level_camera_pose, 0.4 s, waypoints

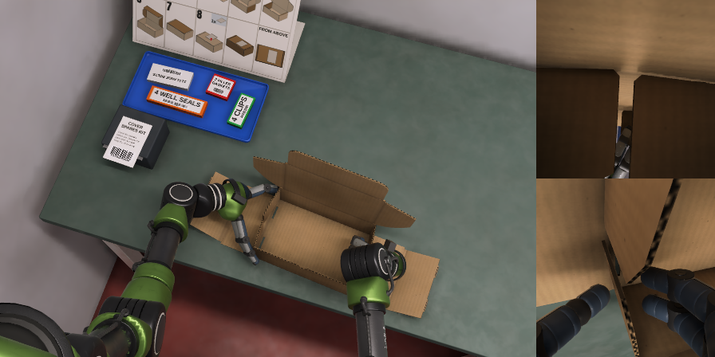R 224 1317 330, -10 88 46, -93 -25 27, 23, tips 0 -20 145, 12 20 147, -12 19 146. L 8 1335 392, 77 56 -32, 39 0 92, 126, tips 0 89 136, 12 -87 139, -12 -96 133. Base. Camera 2218, 0 94 35, 100 0 0
R556829332490588546407475527023t500500500i500500500m500500500 L502834348577556468539500592126t500500500i500500500m500500500 B500500500

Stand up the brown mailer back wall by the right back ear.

R556818332489588546407475527023t500499500i500501500m500501500 Lt500497502i500507504
